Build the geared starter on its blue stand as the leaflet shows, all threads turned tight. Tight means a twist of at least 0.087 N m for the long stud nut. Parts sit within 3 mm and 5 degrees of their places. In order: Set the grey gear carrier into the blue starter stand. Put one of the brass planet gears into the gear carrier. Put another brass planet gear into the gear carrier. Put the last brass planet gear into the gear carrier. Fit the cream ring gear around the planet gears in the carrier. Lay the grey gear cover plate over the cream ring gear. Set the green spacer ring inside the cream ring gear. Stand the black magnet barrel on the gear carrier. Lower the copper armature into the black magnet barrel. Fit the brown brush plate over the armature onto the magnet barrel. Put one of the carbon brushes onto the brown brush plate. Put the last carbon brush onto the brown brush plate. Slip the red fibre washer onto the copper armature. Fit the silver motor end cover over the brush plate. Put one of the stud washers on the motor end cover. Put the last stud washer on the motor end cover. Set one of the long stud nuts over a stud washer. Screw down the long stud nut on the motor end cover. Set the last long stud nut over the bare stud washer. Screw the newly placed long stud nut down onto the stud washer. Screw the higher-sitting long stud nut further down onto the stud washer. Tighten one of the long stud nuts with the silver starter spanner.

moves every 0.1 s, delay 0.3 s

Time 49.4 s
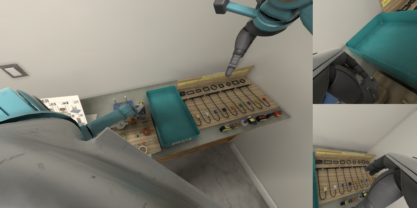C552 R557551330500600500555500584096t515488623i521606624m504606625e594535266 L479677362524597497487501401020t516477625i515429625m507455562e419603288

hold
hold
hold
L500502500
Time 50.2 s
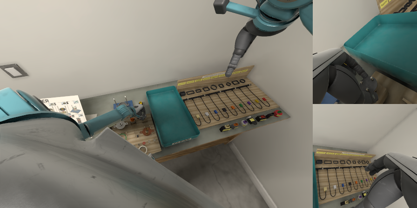C552 R557551330500600500555500584096t515488623i521606624m504606625e594535266 L479678362527596497484501401020t515477624i515428625m507455562e418602289

hold
hold
hold
L500501500t502492499
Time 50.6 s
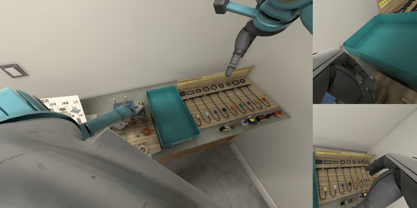C552 R557551330500600500555500584096t515488623i521606624m504606625e594535266 L479679362528596497484501401020t515477624i515428625m507455562e419603289

hold
hold
L500500501
hold
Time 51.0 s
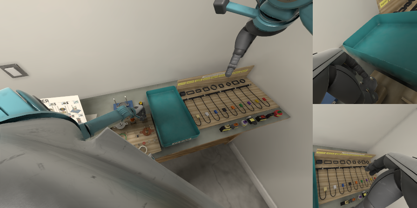C552 R557551330500600500555500584096t515488623i521606624m504606625e594535266 L479679361528596497484501401020t515477624i515428625m507455562e419603289

hold
hold
L500501500
L500503500
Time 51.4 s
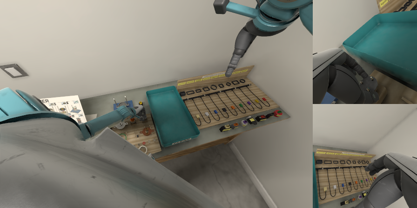C552 R557551330500600500555500584096t515488623i521606624m504606625e594535266 L479680362528596497484501401020t516477625i515428625m507455562e419603289

L500504500
L500504500
L500505500
L500505500
